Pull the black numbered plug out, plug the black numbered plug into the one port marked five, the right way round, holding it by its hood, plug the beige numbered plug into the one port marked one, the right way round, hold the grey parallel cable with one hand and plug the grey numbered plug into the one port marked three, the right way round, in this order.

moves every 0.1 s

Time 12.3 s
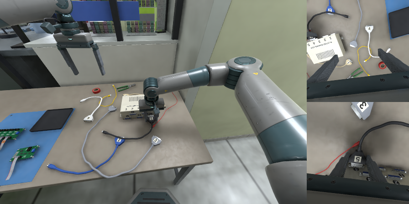C543 R496631348498599511401500487053e579544336 L417563370500600500400500501128e370509300

R500499506502500500500
R500499507
R500499508503500501500
R499499510
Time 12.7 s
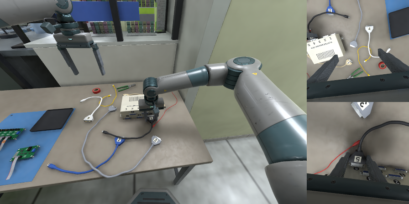C543 R496631350499599511401500487053e579544337 L417563370500600500400500501128e370509301

R499499512
R499498514503500501500
R499498515504500501500
R499498516
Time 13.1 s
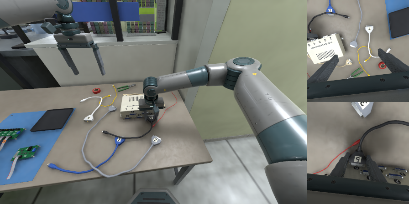C543 R495631351499599511401500487053e579545337 L417563370500600500400500501128e370509301

hold
R499498514
hold
hold
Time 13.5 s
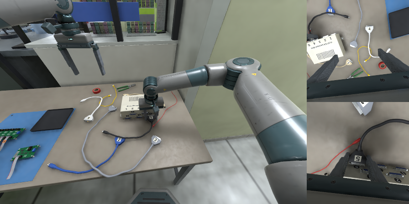C543 R495631352498599511401500487053e578545337 L417563371500600500400500501128e370510302

hold
hold
R500498508503501501500
R500498504502500500500
R501498500500500500500
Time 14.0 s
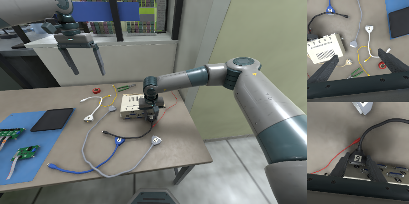C543 R495631352499599511401500487053e579545337 L417563370500600500400500501128e370509301

R501498497
R501498496500500500500
hold
hold
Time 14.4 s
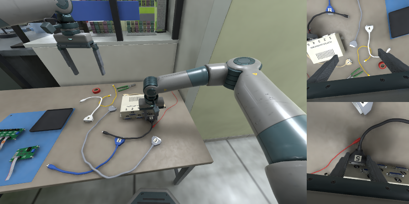C543 R496631351499599511401500487053e579545336 L417563370500600500400500501128e370509300

R501499496499500500511
hold
R501499498
hold
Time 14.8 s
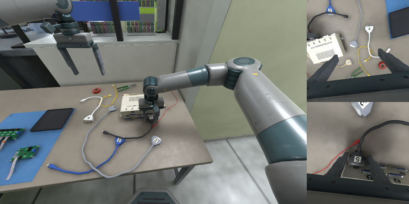C543 R496631350499599510401500487064e579545336 L417563370500600500400500501128e370509300

hold
hold
hold
hold
R501488498 L503503502500496500460
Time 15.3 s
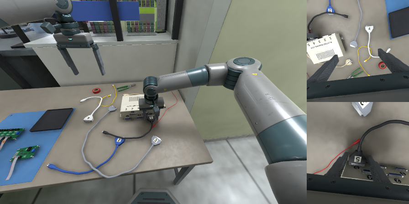C543 R496631350499599510401500487064e579545336 L417563370500600500400500501128e370509300

R501476496 L505507506500491501460
R503459492 L508513511501484501460
R506450487500501500500 L511516513501480501474
R511451479500506500500e511467492 L512519515501477501500
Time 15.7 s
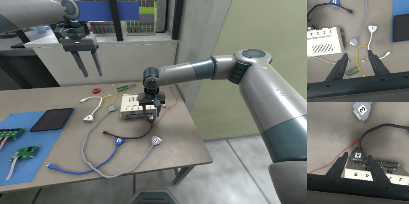C543 R496620348498599510401500487064e581538335 L419567373499600500401499486063e372510303

R515461473500512500500e512470491 L512519516501477501500
R518475469500518500500 L512519516501476502500
R520485467500521500500 L512520516501476502500
R522493464500523500500 L512520516501476502500e519503517
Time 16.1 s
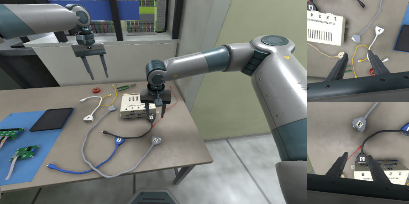C543 R502608337500599511400500509064e585528332 L424575380497600500411497455063e377511308

R524497461499523500500 L512520517501477501500e518503516
R525500459499523500500 L512520516502477501500
R525501459499523500500 L512519516502477501500
R525502459499523500500 L512519516501476501500
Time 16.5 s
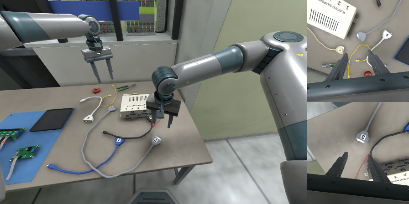C543 R511609324503599510407499536064e590525330 L427582386496600500427497432063e383512313

R523501460499523500500 L512519516501476501500
R520500466499519499500 L512520516501476501500
R516500474500515499500 L512520516502477502500
R509500484e503496497 L511520516501477502500e523508516
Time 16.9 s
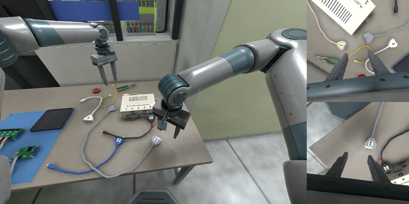C543 R517609313506599509417499555064e593523329 L431590392494600500449497414063e389515319

R505500492500504500500 L511520516501477502500e525509516
L511521515501476501500e524510516
L511521515502476501500
L510521514502476501500
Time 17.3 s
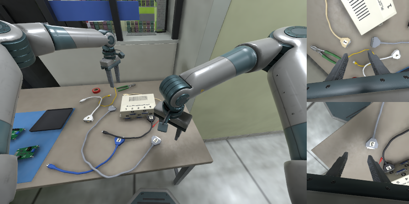C543 R518609312506599509418499557064e593522328 L434596397493600499473497404063e397518324

L510522513501477501500
L510522513501477501500
R500499499 L510523513501477502500
L509523513502476502500
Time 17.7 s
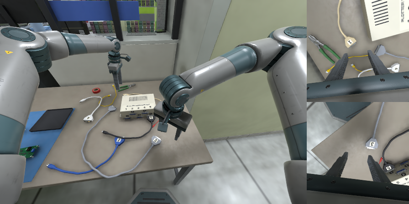C543 R518609312506599509418500557064e593522328 L438605403492600497504497400063e404523329

L509524512502476502500
L509523512502476501500e525518513
L509523511501477501500
L509523512501477501500
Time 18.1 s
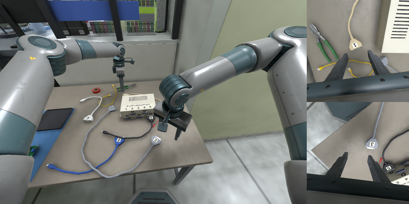C543 R518609312506599509418500557064e593522328 L441614407491600495533499405063e411528333

L509522511501478501500
L507519509501481501500
L505514506501486501500
L503508503501492501500
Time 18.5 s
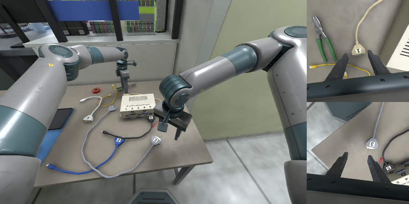C543 R518609312506599509418500557064e593522328 L443620410491599494551499414063e418535336

hold
hold
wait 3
R499500499 L500498498
L500497498
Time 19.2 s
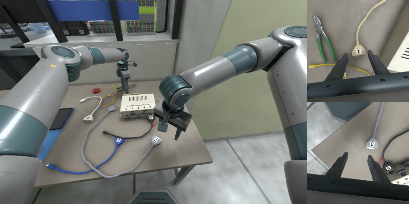C543 R518609312506599509418500557064e593522328 L443621411491599494553500415063e419536336

hold
L500498498
hold
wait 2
L499506497
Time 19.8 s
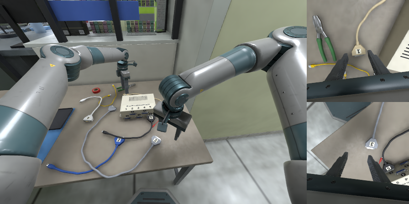C543 R517609312506599509418500557064e592522328 L443620411491599494553500415063e419536336

L498512496
L498519495500501500500
L498520495
L498520496e502512502
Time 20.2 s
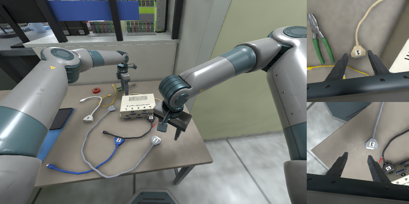C543 R517609312506599509418500557064e592522328 L443626410491599494553500415063e417538336

L498518497e503510501
L499516497
L499513498
L499509498
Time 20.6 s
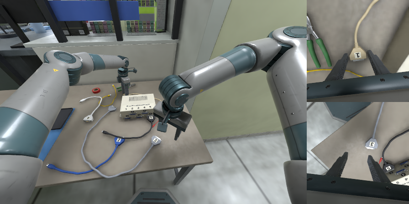C543 R517609312506599509418500557064e592522328 L442632409491599494553500415063e417541336

hold
hold
hold
L501499498500500500460
L501499498500500500460
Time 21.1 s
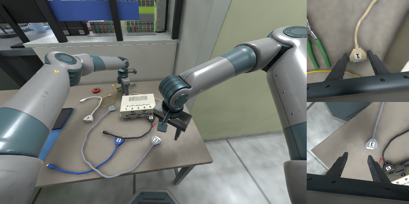C543 R517609312506599509418500557064e592522328 L442633409491599494553500415063e417541336

L500499499500500500460
L500499499500500500490
L500497499500500500490
L500489498500500500490
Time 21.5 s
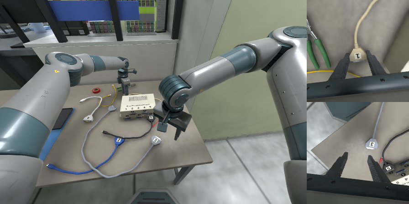C543 R517609312506599509418500557064e592522328 L442633409491599494553500415053e417542336

L499477498500501500500
L494463496501504500500
L489453493500508500500
L482445489500513500500e480468489
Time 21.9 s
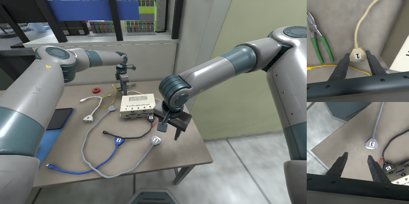C543 R517609312506599509418500557064e592522328 L440624408491599495549501413053e414535334

L478441486499516500500e477464484
L475441481500518500500e472463482
L475444478499519500500e470466478
L477454476499521500500
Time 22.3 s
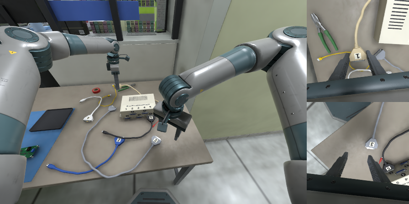C543 R517609312506599509418500557064e592522328 L432604403490599498530501405053e403521328

L481463477499522500500
L483471477499523500500
L485475477500523500500
L485476475500524500500
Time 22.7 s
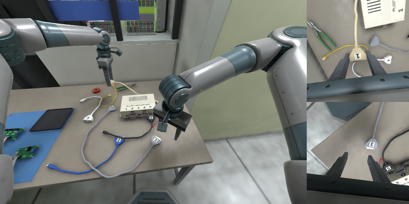C543 R517609312506599509418500557064e593522328 L426593395489599500503500400053e393514320

L485477473500524500500e473488479
L485479471499523500500e474489478
L486480471499523500500
L488484471499523500500
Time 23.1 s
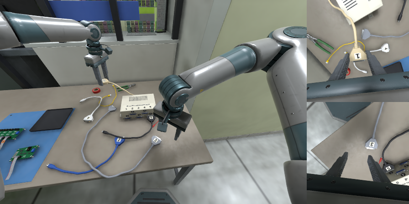C543 R518609312506599509418500557064e593522328 L421586386490599503475501403053e382510312

L491487471499523500500
L494491469499523500500
L496495467499523500500
L499500463500523500500e477502479
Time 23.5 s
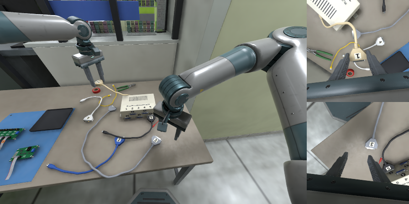C543 R518609312506599509418500557064e593522328 L418582376491599506449500414053e373510304

L502505461499524500500e477504480
L506511458499524500500e479506482
L509516458499523500500e480510485
L512520457499523500500e482512486
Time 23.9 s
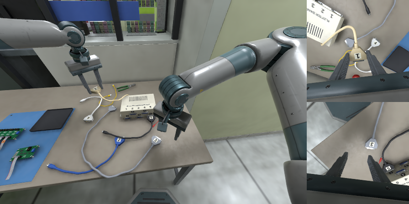C543 R518609312506599509418500557064e593522328 L419586363493599508427500432053e365511296

L513521457499523500500e484512488
L514522458499524500500e485512489
L515522459499524500500e488512492
L517523462499523499500e491511495
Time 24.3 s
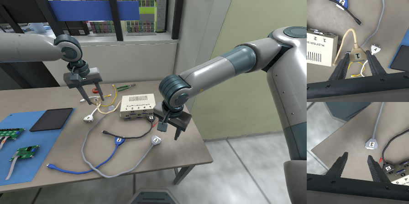C543 R518609312506599509418500557064e593522328 L424594348495599510411500455053e359515292

L521524466499522499500e497511502
L528528471500518500500e505509512
L537533475500514500500e516507524
L545537482500510500500e527506536
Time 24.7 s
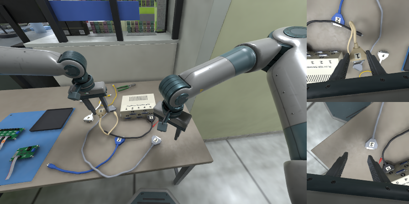C543 R518609312506599509418500557064e593522329 L432604338497599511403500477053e360518295

L550539489500507500500e536506544
L552540496500505499500
L552540501500504499500
L544538507500504499500
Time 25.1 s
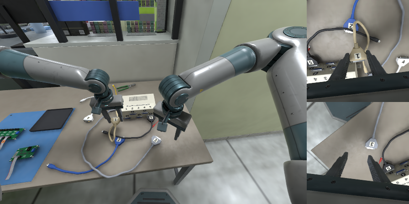C543 R517609312506599509418500557064e593522328 L449618336498599510401499484053e374521310

L535534512
L522528515501502499500
L513521516
L506512511
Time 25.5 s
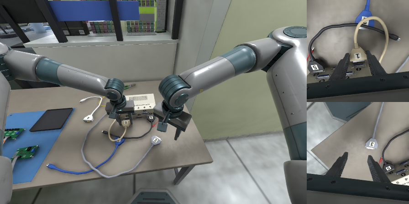C543 R517609312506599509418500557064e592522328 L459629340498599510401500487053e383528320

hold
hold
hold
hold
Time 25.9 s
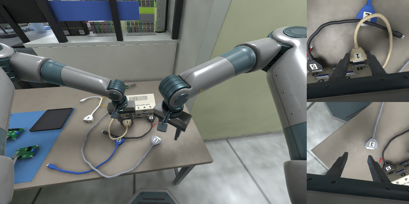C543 R517609312506599509418500557064e593522328 L459630342499599511401500487053e384529320

hold
hold
L501500500
Le504499502
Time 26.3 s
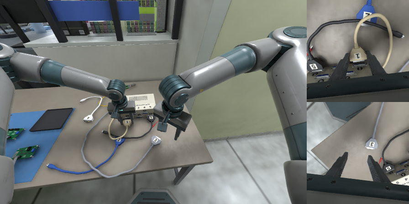C543 R517609312506599509418500557064e593522328 L459630342499599511401500487053e384529321

hold
hold
hold
L500498501
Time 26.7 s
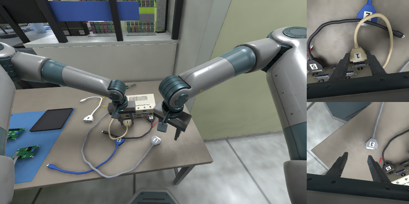C543 R517609312506599509418500557064e592522328 L460631342499599511401500487053e384528321

L499498503
L499498504
L500499504
L500499504
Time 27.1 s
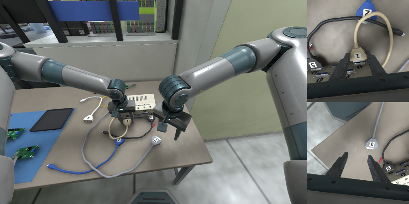C543 R518609312506599509418500557064e593522328 L459630344499599511401500487053e384528321

L500499505501500500500
L500499505
L500499506502500501500
L500499507
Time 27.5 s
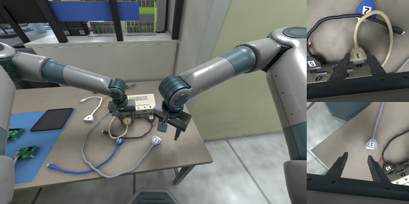C543 R518609312506599509418500557064e593522329 L459631345498599511401500487053e385529321

L500499508503500500500
L500498510503500500500
L500498512504500500500
L499498513
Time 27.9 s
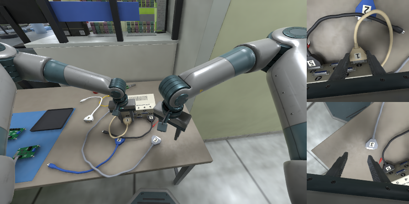C543 R517609313506599509418499557064e593523329 L459631347498599511401499487053e385529322

L499498515
L499498516505500500500
L499498516
hold
hold
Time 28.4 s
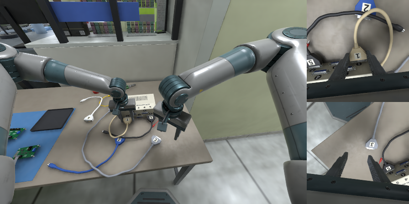C543 R517609313506599509418499557064e593523330 L459631348498599511401500487053e385529322

L500498508503500500500
L501498504502500500500
L501498499500500500500
L502499496
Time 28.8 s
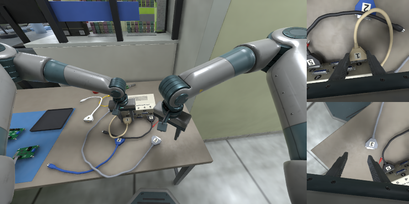C543 R518610313506599509418500557064e593523329 L459631347498599511401500487053e385529321

L502499495499500499500
hold
hold
hold
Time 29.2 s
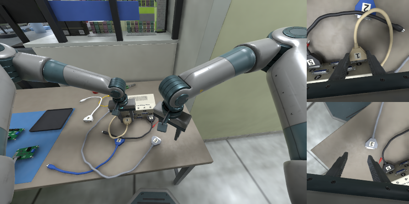C543 R518609312506599509418500557064e593522328 L459630346498599511401500487053e384529321

hold
L502499496499500499511
hold
hold
L501498499500500500500
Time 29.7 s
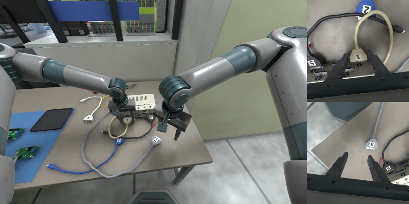C543 R517609312506599509418500557064e592522329 L459630346499599510401500487064e384529321

hold
L501499499
hold
hold
L500499499
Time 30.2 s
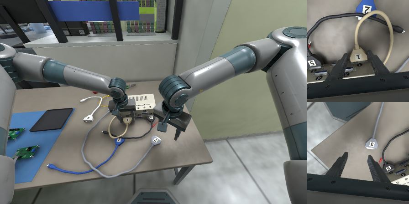C543 R517609312506599509418500557064e593522328 L459630346499599510401500487064e384529321

hold
L500498499
L500490498e501492498
L500480497
L494469492
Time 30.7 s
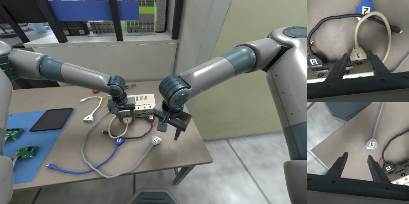C543 R517609312506599509418500557064e593522328 L459626345499599510401500487064e384527320

L486464486499500500500
L471473477498500500500
R498500499 L459487471497500500500
R492505500 L450499467497500500500e453506462
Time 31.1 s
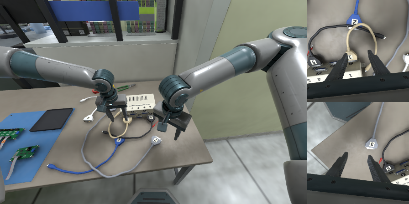C543 R517609312506599509418499557064e592522329 L449618338499600508401500487064e374522312

R483512501 L447503466497500500500e451509457
R471521502 L448503466497500500500e452512454
R464527503 L448503466497500500500e453516450
R464526503 L448503466497500500500e455521447
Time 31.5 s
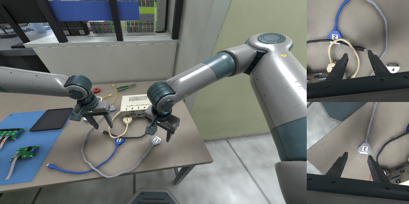C543 R509615313506599509418500557064e583526333 L433619328500600506401500488064e357526295

R472521502 L448503466496500500500e455531443
R483512501 L450502466e459534440
L453502467497500501500
L461502473497499501500
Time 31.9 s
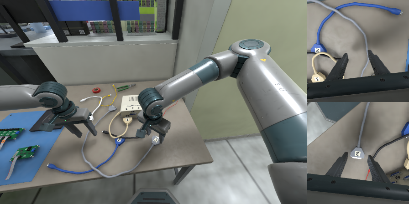C543 R502621314506599509418500557064e575531335 L414621315500600502401501488064e343537274

L470501479
L483501488
L492500494
hold
